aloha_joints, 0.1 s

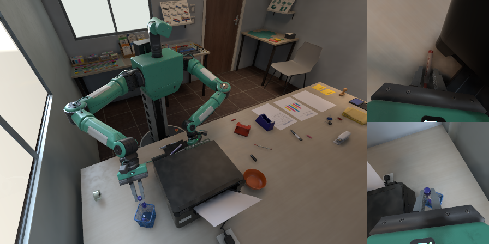R joints 98 63 -98 82 -114 57 -135, 762 -538 253, 63 -19 -75, -30 -95 -2, 15. L joints 78 5 -102 86 -126 84 -69, 602 -58 17, 39 16 -91, 39 -92 0, 27. Torso joints 580. Base. Camera 1121 -571 927, -60 44 -67, 61 79 -2
[1.354, 0.086, -1.781, 1.501, -2.195, 1.470, -1.205, 0.25, 1.709, 1.096, -1.711, 1.429, -1.985, 0.993, -2.351, 0.14, 0.580, 0.000, 0.000, 0.000]

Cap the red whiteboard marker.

[1.347, 0.090, -1.782, 1.495, -2.199, 1.457, -1.209, 0.22, 1.639, 1.117, -1.717, 1.461, -2.077, 0.875, -2.264, 0.12, 0.580, 0.000, 0.000, 0.000]
